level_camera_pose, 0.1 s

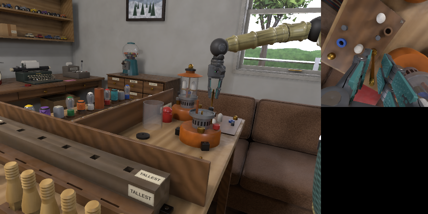R 283 211 1065, 0 100 1, -98 0 18, 23. Camera 358, 1 27 96, 100 -5 0
R571553516500600501402500518023

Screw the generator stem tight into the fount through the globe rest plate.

R571553516500600501402500518000
